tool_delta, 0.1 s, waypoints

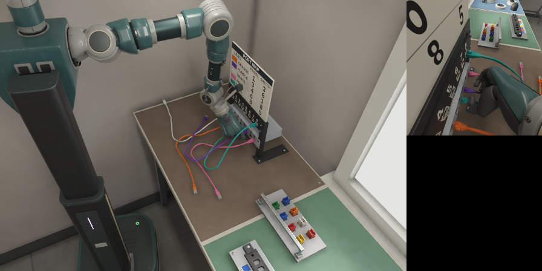R 156 1004 961, 40 85 33, 32 21 -92, 13, tips 18 25 107, 18 63 108, 6 44 74, -10 40 65, -21 39 59. Base. Camera 1908, 0 73 68, 100 0 0

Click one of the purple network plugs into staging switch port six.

R486481469500497490496t500505500i500500501m500500500r500500501l500500500 B500500500
